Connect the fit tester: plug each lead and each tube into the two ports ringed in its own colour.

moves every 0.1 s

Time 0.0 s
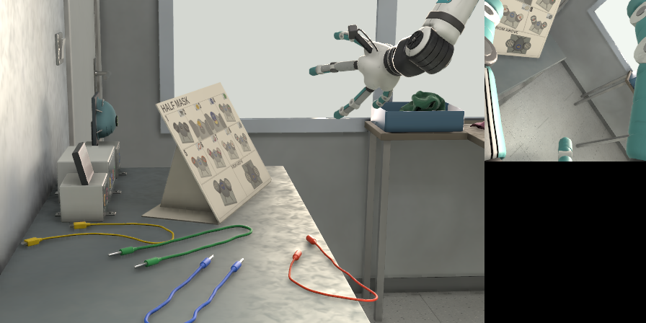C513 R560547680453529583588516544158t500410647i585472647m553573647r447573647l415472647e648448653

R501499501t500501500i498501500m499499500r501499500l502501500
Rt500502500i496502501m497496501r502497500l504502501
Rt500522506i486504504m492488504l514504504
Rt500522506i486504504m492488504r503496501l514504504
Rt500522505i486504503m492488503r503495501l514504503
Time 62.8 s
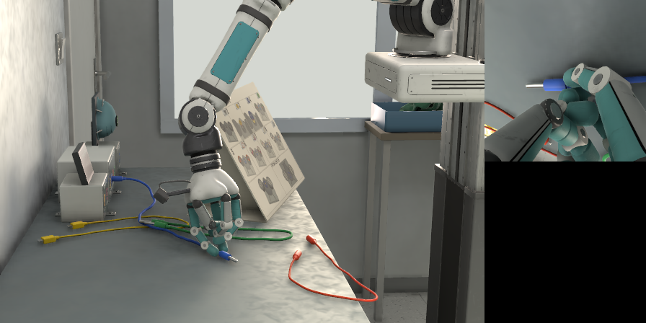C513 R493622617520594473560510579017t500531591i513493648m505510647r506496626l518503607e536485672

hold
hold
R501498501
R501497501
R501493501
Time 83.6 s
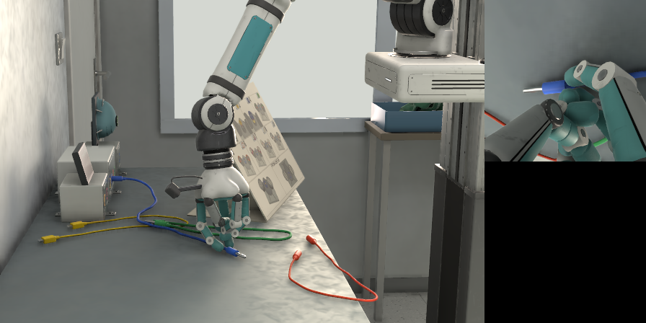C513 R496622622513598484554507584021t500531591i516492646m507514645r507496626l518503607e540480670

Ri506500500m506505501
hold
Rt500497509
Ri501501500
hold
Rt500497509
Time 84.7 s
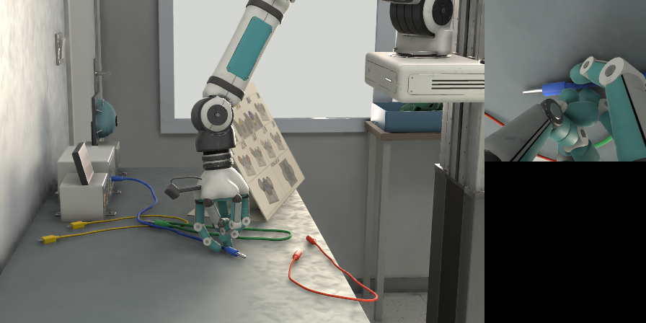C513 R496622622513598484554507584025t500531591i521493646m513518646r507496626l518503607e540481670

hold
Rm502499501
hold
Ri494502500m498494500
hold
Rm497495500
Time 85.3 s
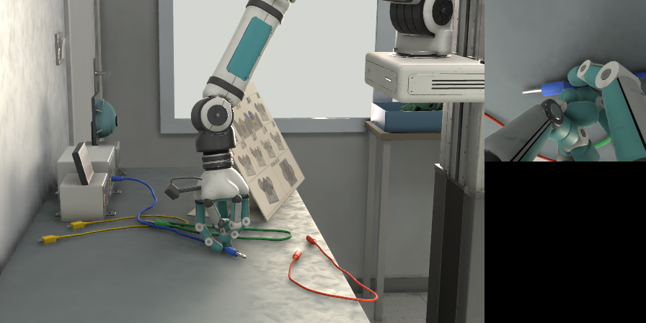C513 R496622622513598484554507584022t500531591i517494647m511514647r507496626l518503607e540481670

Rt500497508i494502500m496496500
Ri493502499m495496500
Rt500497509i493503498
Ri491504496m495495499
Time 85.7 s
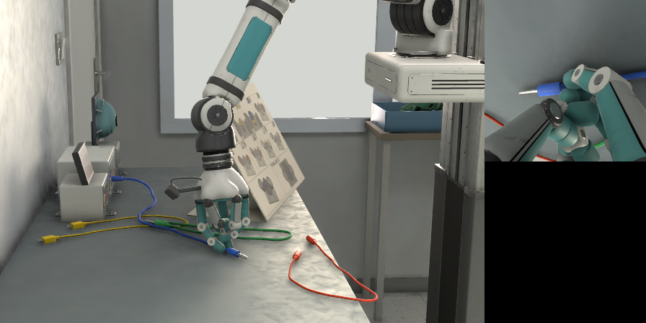C513 R496622622513598484554507584019t500531592i512494647m507512647r507496626l518503607e540481670

Ri491505495m495492496
Ri491505495m495490495
Ri492505495m496489494
Rm497491495
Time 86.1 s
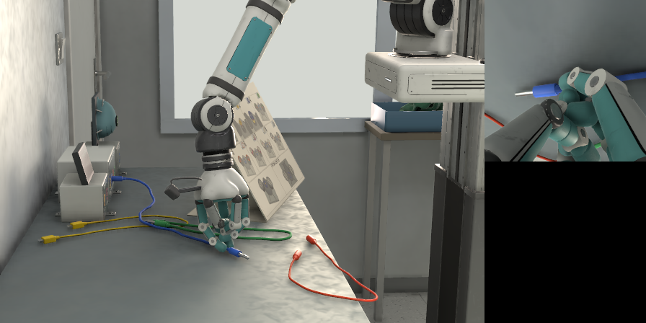C513 R496622622513598484554507584016t500531591i507493645m502509646r507496626l518503607e540481670

hold
Rt500496508
hold
R501498501
R501497501t500497509
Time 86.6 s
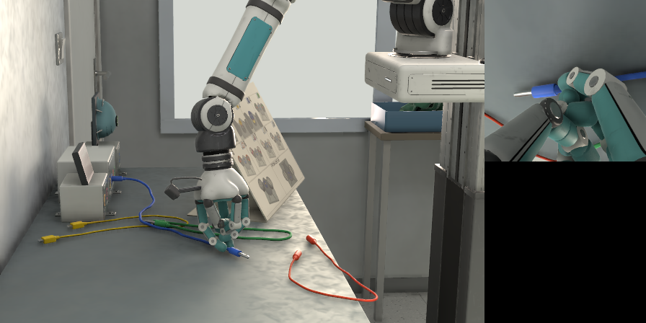C513 R496622622513598484554507584016t500531591i507493645m502509646r507496626l518503607e540481670

R500495501
R500492502
R500489503
R500487503
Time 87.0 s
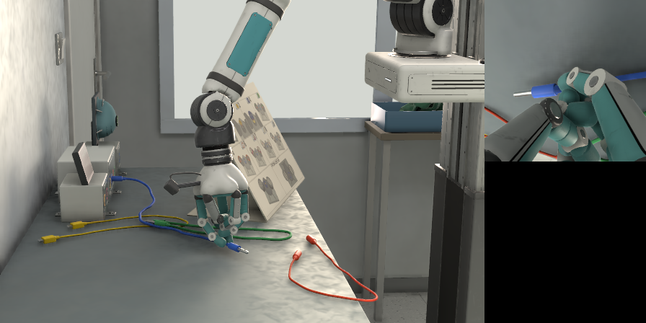C513 R496620622513598484554507584016t500531591i507493645m502509646r507496625l518503607e540479671

R500488503
R500491502
R500495502
hold
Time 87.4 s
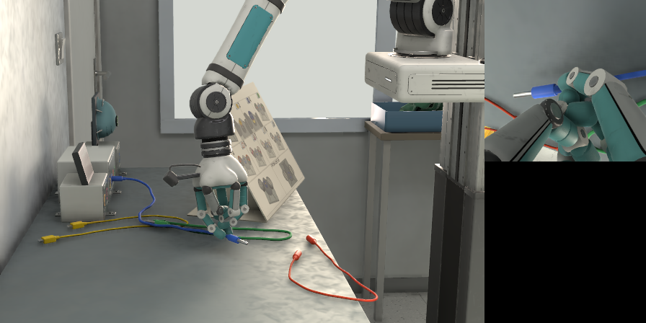C513 R495616623513598484554507584016t500531591i507493645m502509646r507496625l518504607e541476672

hold
hold
hold
R501498501
R501497501
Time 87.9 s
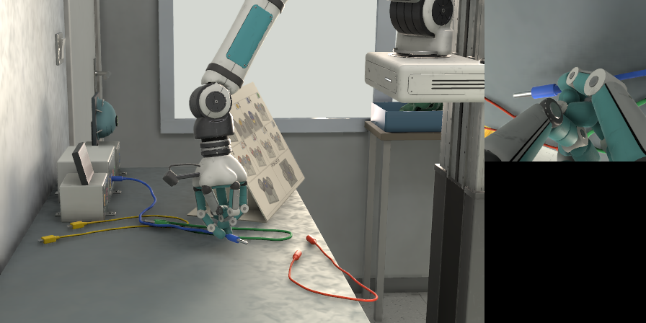C513 R495616623513598484554507584016t500531591i507493645m502509646r507496625l518503607e541476672

R501493501
R500487502
R496478504500498500500
R491472508500495500500
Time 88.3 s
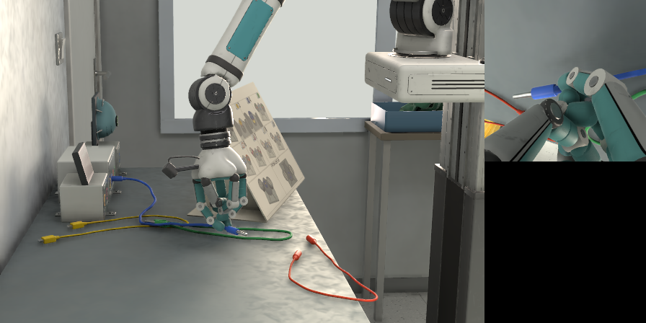C513 R494611623513598484553507584016t500531591i507493645m502509646r507496625l518504607e542473673

R481466514500491500500
R473463520501486500500
R467464526501480501500
R466469531501475501500
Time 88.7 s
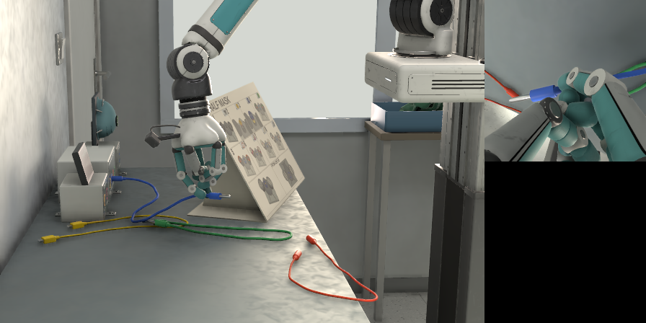C513 R484596631515598487535507593016t500531592i506493645m502509646r507496625l518503607e541468680

R467476533501473501500
R469483533501472501500
R471488532501471501500
R473491531500471501500
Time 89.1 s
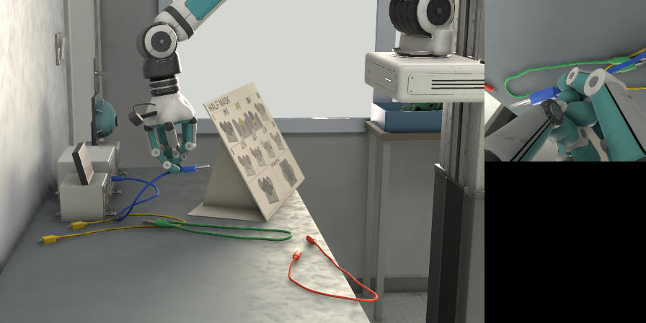C513 R470588645517598495494506600016t500531591i506493645m502508645r507496625l518503607e536470686

R474492530500472500500m498490494
R475492529500474501500m499486492
R479493525501477501500m500485492
R483494521501481501500i495507497m500485492
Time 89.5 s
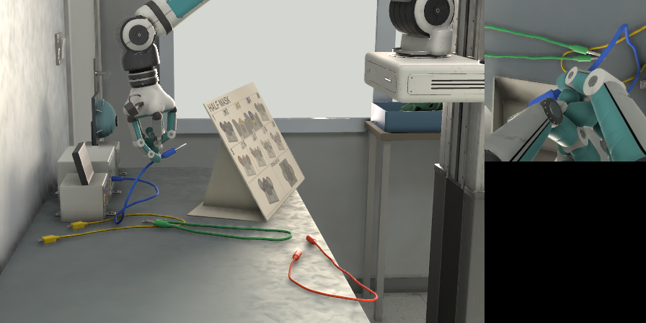C513 R459585657517598502457506590015t500531592i506492644m502507644r507496625l518503607e532475690

R488496514500487501500m500485492
R492497510500492500500
R497498505500496500500i494511495m500485492
Ri492512494
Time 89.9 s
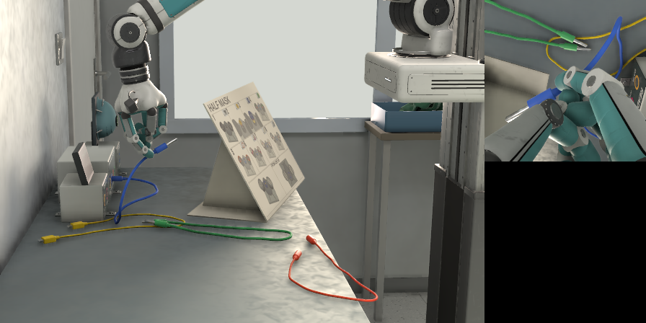C513 R454585662517598505445506583013t500531591i505491645m502505644r507496626l518503607e530477691

Ri491512492
Rm500485492
R501499502
R501499507500499500500i492512494m500485492
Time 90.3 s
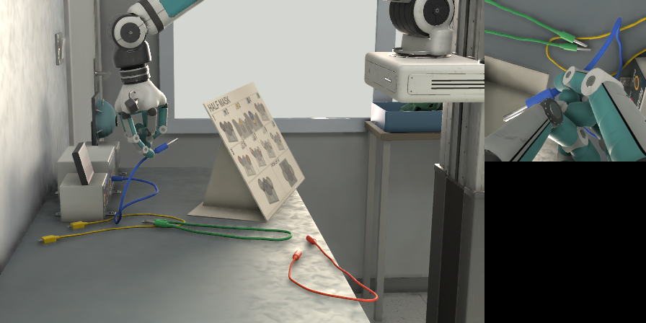C513 R455585661517599505444506583013t500531591i505490644m501504643r507496625l518503607e530477691

R501500513500497501500i492512493
R500502522500494501500
R499504530500491501500
R498506541499488501500i491512493m500488493
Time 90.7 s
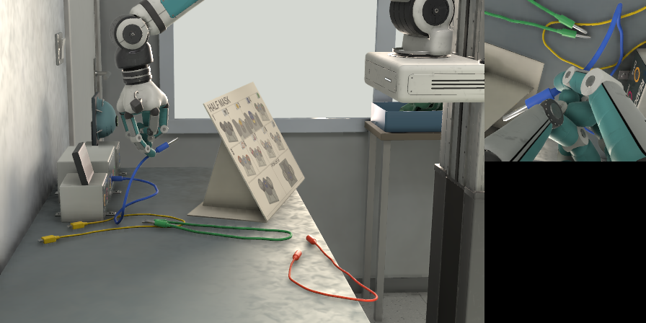C513 R454586670515599506437505578012t500531591i504490644m501504643r507496625l518503607e530475695

R499507548499486501500m500494496
R498507553500484501500m500496497
R498507554500483501500i494512495
R500508555500483501500i496510496m500493496
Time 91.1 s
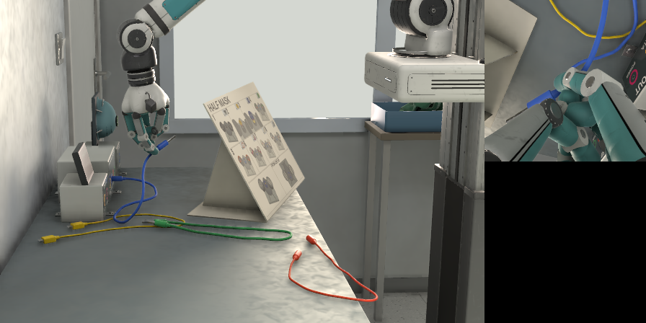C513 R453590692512599508421505561014t500531591i504491644m500506643r507496625l518504607e529471704

R501507555500482501500i496509497m500488494
R503506555500480501500i496509497m500485492
R506506554501478500500
R509506554501477500500
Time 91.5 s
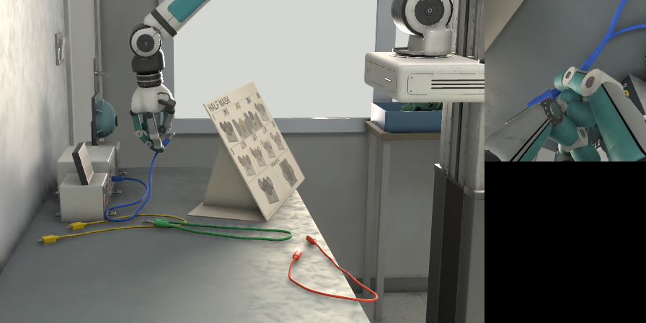C513 R454593715509599511407505535013t500531591i505490645m502504643r507496625l518503607e529469714

R511505554501475500500m500486491
R512504554502474500500m500486491
R512504553502474500500
R511505552502474500500i496510496m499486491
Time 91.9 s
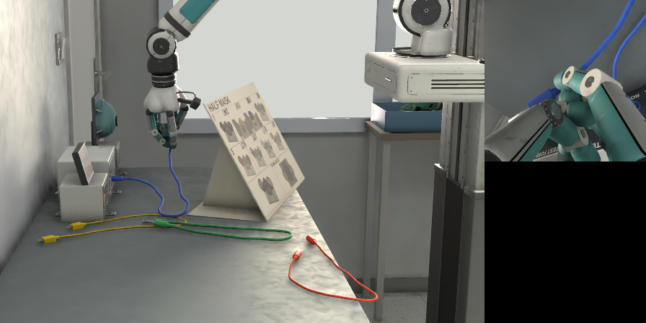C513 R458595738504599515400504498012t500531591i505490645m502502642r507496625l518504607e532465724

R511506550502474500500i493512494m498494496
R510506546502474500500i491513493m498497498
R508505543501473500500
R506506540501473500500i495511494m499497498
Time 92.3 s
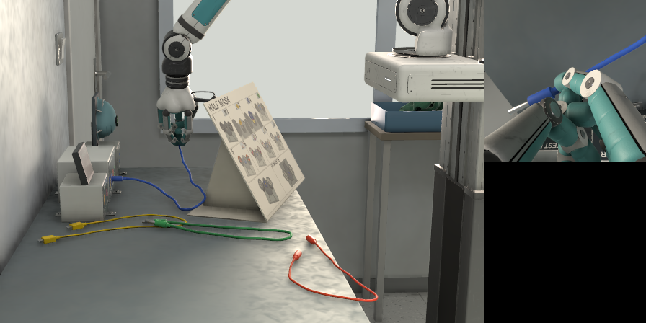C513 R462598759498598517408505460013t500531592i504491645m501505643r507496625l518504607e534464734

R505507537502473500500i496509496
R505507535502473501500
R504506533502473501500t500497509i496508497r502491490
R502507530502474501500
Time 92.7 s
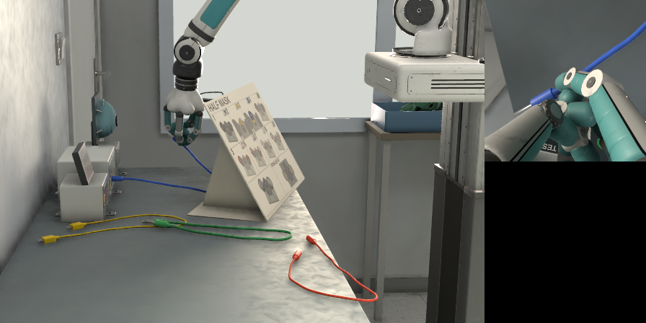C513 R463602774490598517431505427014t500531591i505492645m501505643r507497625l518504607e535465743

R498509526501474501500
R495510522501473501500l503503491
R492509518501473501500
R489510514501473501500l503503491
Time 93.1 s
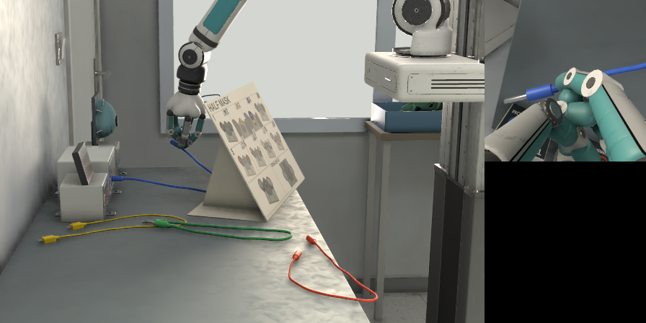C513 R461606784483598512464506407014t500531591i505492645m501505643r507497625l518504607e535469749

R486511512501473501500
R484512509501473502500l503503491
R482512506501474502500
R482513503501475502500
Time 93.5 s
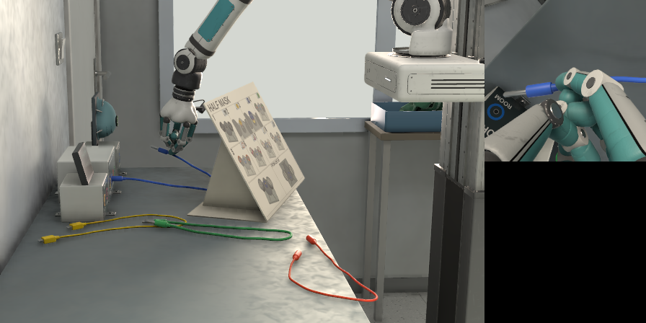C513 R453612788478597506503506400013t500531591i505492645m501505643r507497625l518503607e532478754

R482514502501478502500
R484515501501484501500
R486516500500490501500
R490514499
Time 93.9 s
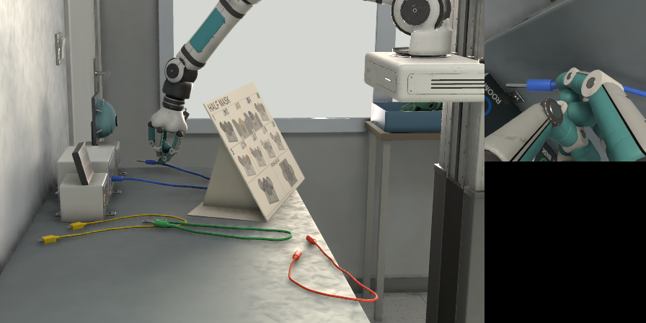C513 R446619788476597500527507404013t500531591i505492645m501505643r507497625l518503607e529488756

R494510500t500497509
R497504499
hold
hold
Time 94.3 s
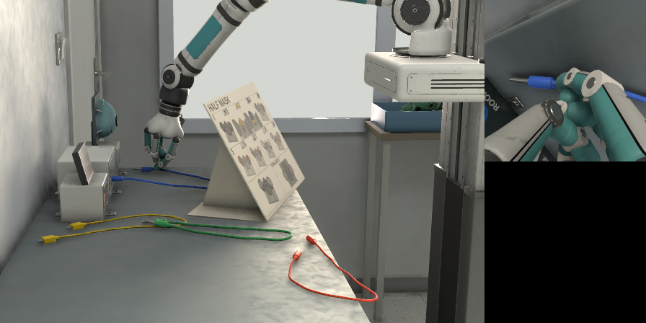C513 R444622788475597500528507404013t500531591i505492645m501505643r507497625l518503607e528492756

Rt500496508
hold
Rt500497509
hold
R501498499
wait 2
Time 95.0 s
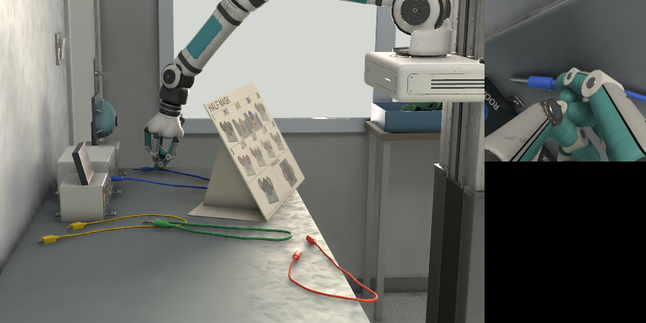C513 R444622788475597500528507404014t500532592i505492645m501505643r507497625l518503607e528492756

hold
hold
Rt500496508i507504501m505504501
hold
Rt500496509i507503501
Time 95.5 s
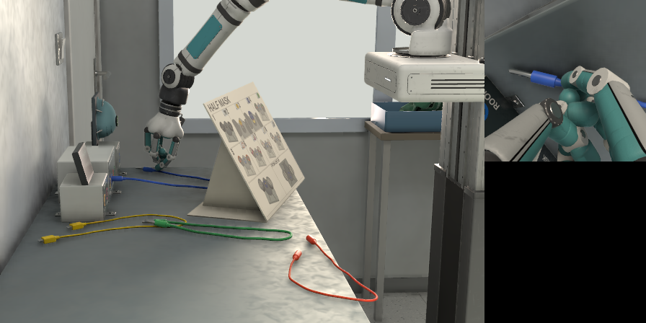C513 R444621788475597500528507404016t500531591i510495646m505508644r507496625l518503607e528492756

Ri506501500m505504500
Ri506499500m505505501
Rt500497509i506499500m505506502
Ri507498501m505508503
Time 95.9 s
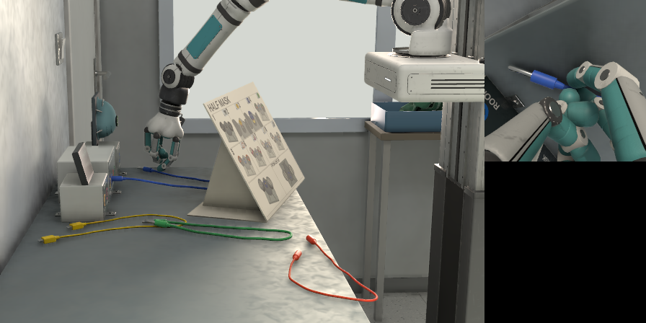C513 R444621788475597500528507404021t500531591i517494646m510513645r507496625l518503607e528492756

Rm504506502
R501499499t500497509
Rt500497508
hold
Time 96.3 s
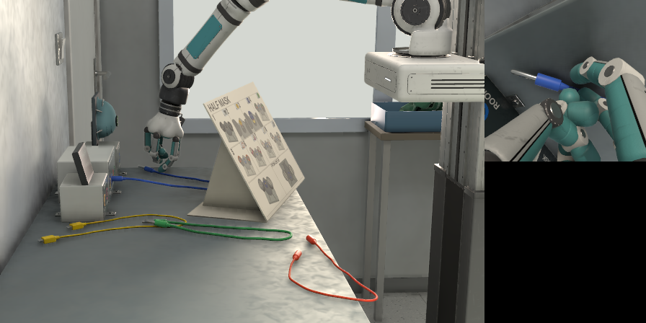C513 R444621788475597500528507404024t500531591i521493647m512517646r507496626l518503607e528492756

Rt500497509
hold
R501498500500501500500
R500497500500503499500
R499496500500505499500
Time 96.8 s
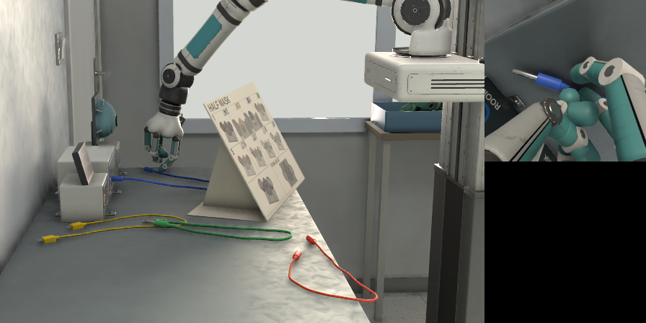C513 R444621788476597500526507404024t500531592i521493647m512517646r507496625l518503607e528492756

R498496499501508499500
R498496500500511499500
R497497500500513498500t500497508
R497498500500515498500
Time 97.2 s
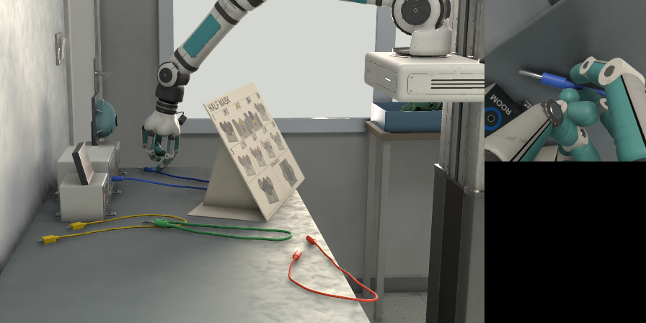C513 R442620788478598504511507401025t500531591i521493647m513518646r507496626l518503607e527492754

R496499500500515498500t500497509
R497500500499514498500
R497500501499513498500
R498500501499510498500
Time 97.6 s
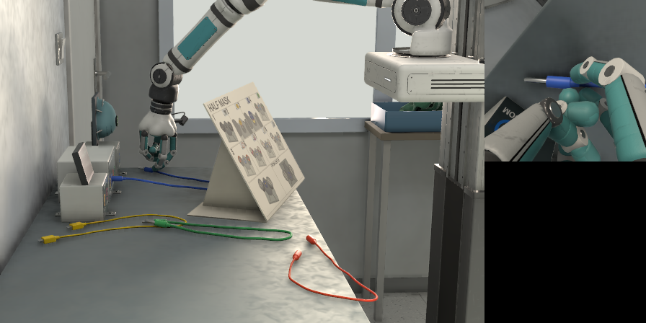C513 R441620789483598507490506401025t500531592i521493647m513518646r507496625l518503607e526495753

R499501500500508499500
R500503499500505500500
R500504499500502500500
R501503500t500497508
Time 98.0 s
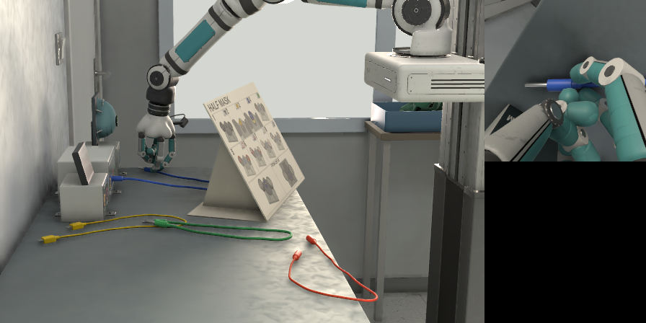C513 R440622789485598508482506402025t500531591i521493647m513518646r507496626l518503607e525498753

hold
Rt500497509
hold
hold
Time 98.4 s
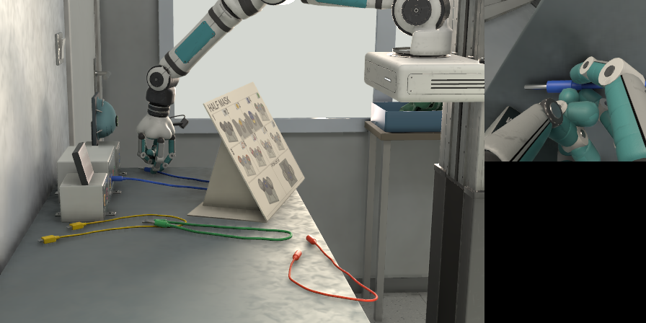C513 R440622789485598508482506402025t500531592i521493647m513518646r507496625l518503607e525498753

hold
R500499499
hold
hold
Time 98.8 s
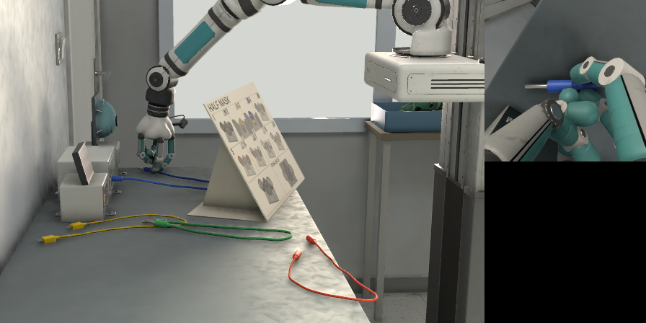C513 R440622789485598508482506402025t500531591i521493647m513518646r507496626l518503607e525499753

Rt500496508
hold
Rt500497509i494502500m497495500
hold
Rt500497509m497495500
Ri493502498m496495499
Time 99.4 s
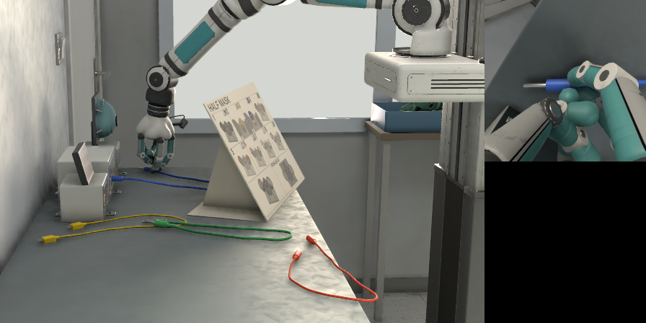C513 R440622789485598508482506402023t500531592i517494647m511515647r507496625l518503607e525499753

Ri493503499m496495500
hold
Ri495504499m498494500
Rt500497508i493506496m498491497
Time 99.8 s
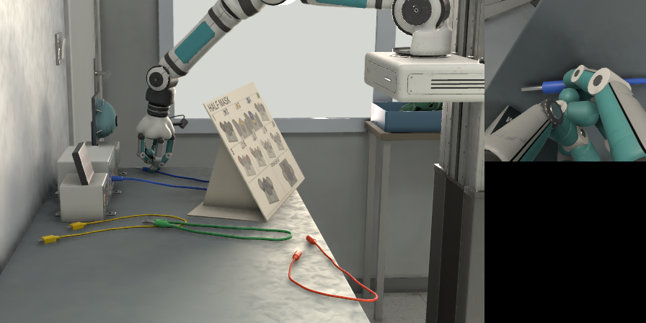C513 R440622789485598508482506402020t500531591i512495647m507513648r507496625l518503607e525499753

Ri494506497
Rt500497509m500492497
Ri496506498m501493498
hold
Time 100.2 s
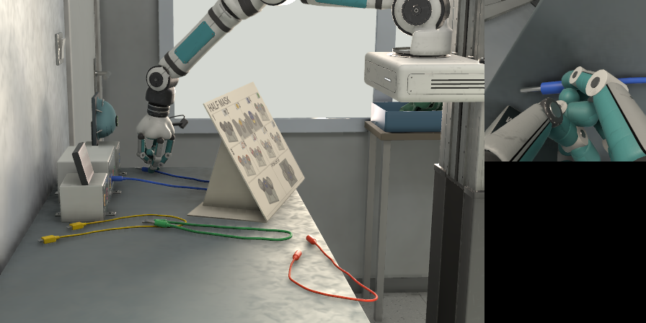C513 R440622789485598508482506402019t500531592i510495647m505511648r507496625l518503607e525499753

hold
hold
R501498500
R502494500500499500500
R503491500500498500500
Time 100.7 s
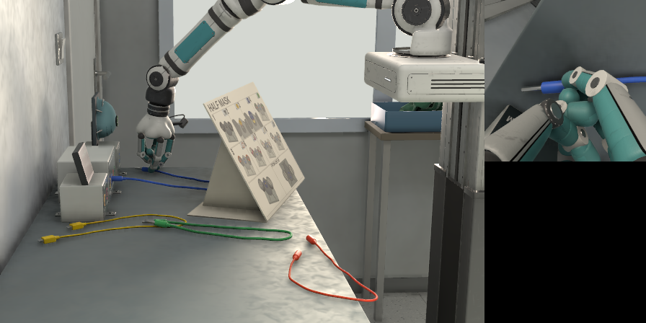C513 R440622789485598508483506402019t500531591i510495647m505511648r507496625l518503607e525498753

R503490500501495500500
R501489501502492500500
R500490500502489500500
R499491500503487500500
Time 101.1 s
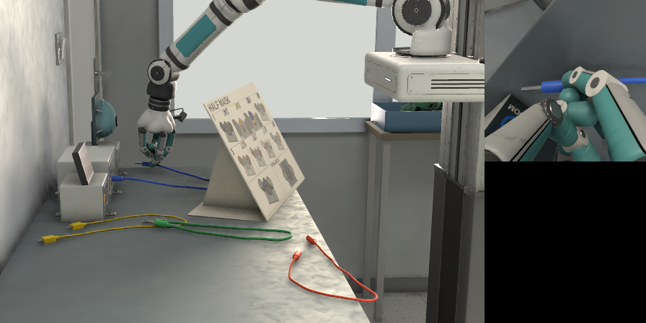C513 R440618789484598509494508400019t500531592i510495647m505511648r507496625l518503607e526494753

R498492501503485500500
R498493501503484500500
R498494501503483501500
R498495500503484501500
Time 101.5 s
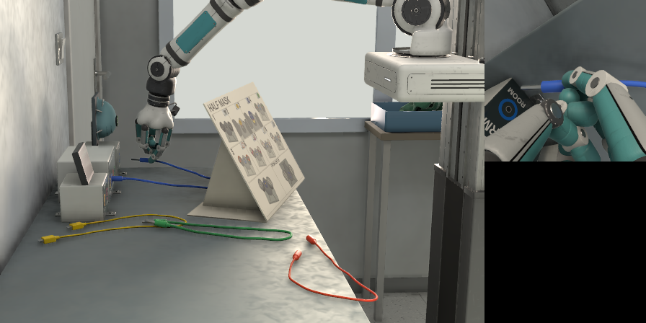C513 R439615789482598509514512402019t500531591i510495647m505511648r507496625l518503607e526492753

R498495500503485501500
R497496500503486501500
R498496501503488501500
R499497501502490501500
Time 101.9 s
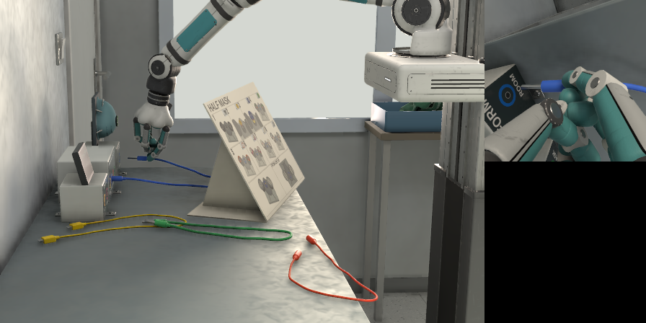C513 R437614790479597509537517409019t500531591i510495647m505511648r507496625l518503607e527491753

R500497500501493500500
R500498500501496500500
hold
R501499499500499500500
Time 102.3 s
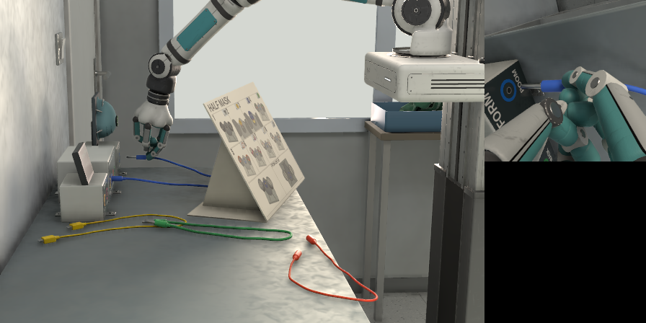C513 R437613790478597509543518412019t500531591i510495647m505511648r507496625l518503607e527491753

hold
hold
R497498498
R493498496
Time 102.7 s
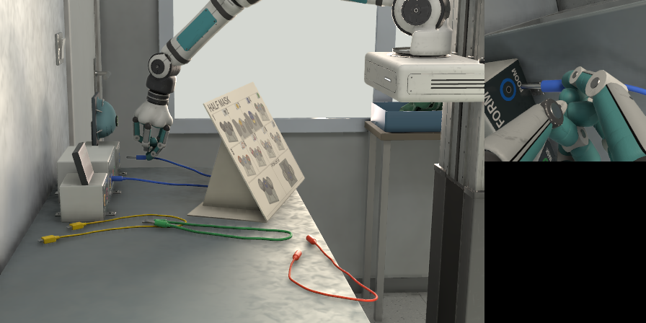C513 R436613790478597508544518412019t500531591i510495648m505511648r507496625l518503607e527492753

R492498496
R493498498
R494499500
R494499500
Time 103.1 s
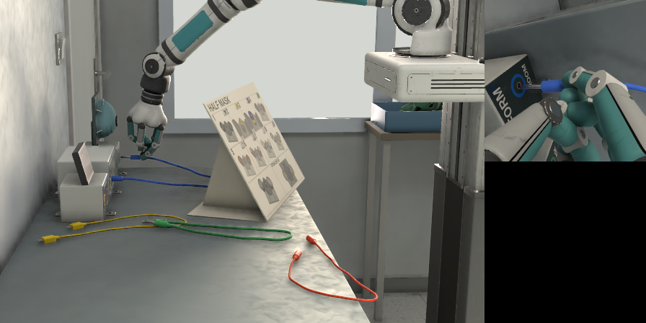C513 R433613789478597509544518412019t500531592i510495647m505511648r507496625l518503607e526495752

R494499500
R495499499
R497499499
R500498499500500501500
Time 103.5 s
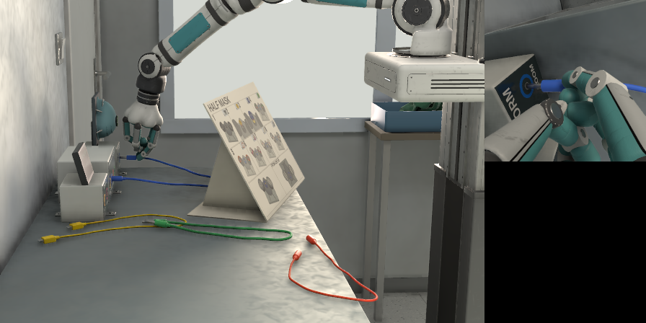C513 R430613789478597508544518412019t500531591i510495648m505511648r507496625l518503607e525498752

R501498500
hold
hold
R501499500500500501500
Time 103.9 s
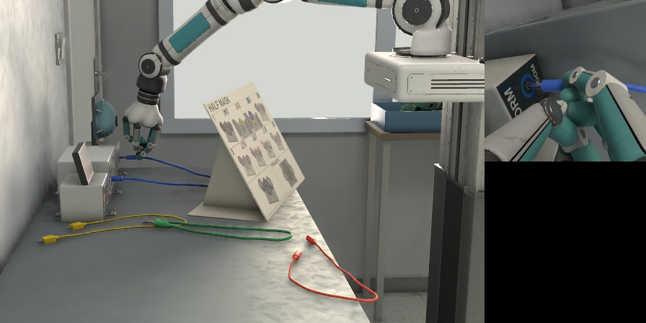C513 R430613789477597508544518412019t500531592i510495648m505511648r507496625l518503607e525497752

R500498501499500504500
R499497502499499507500
R498497502499498509500
R498498501498498511500
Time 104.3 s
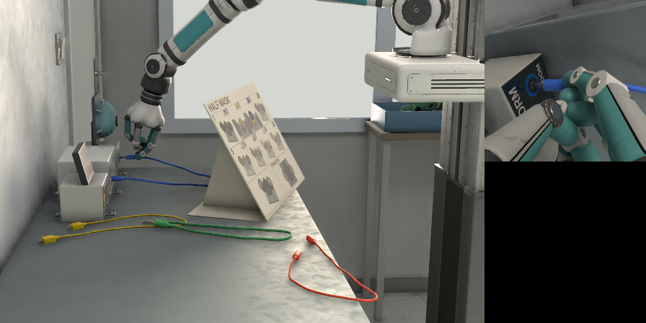C513 R430613789469595507543520412019t500531591i511495648m506512649r507496625l518503607e526494753

R497498501498499512500
R497498500499499510500
R496497500499499507500
R493495499
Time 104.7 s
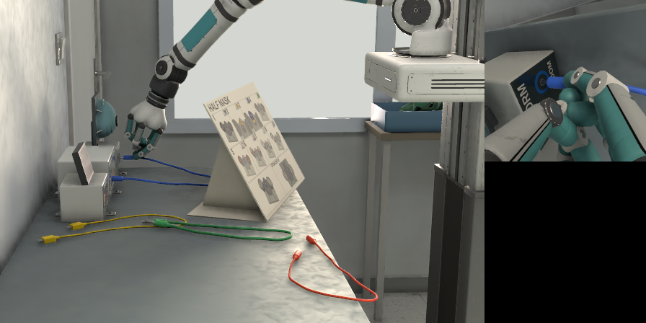C513 R428612789457590504542524412020t500531591i511496648m507512649r507496625l518503607e528491755

R490495499500500502500
R487494498
R485493498i492503496m496491496
R487497498i490501495m494490495
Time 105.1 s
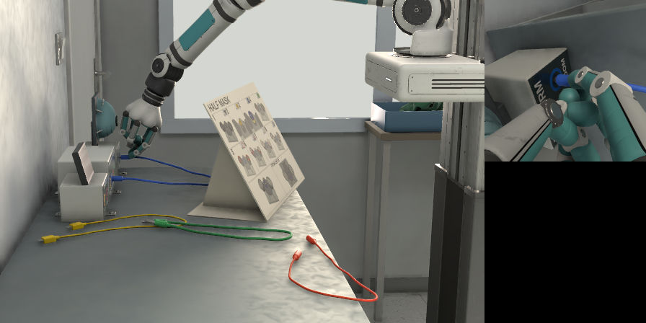C513 R424610789455589504541525412022t500531591i515498649m510514650r507496625l518503607e527493754

R491500499
R492500499
hold
hold
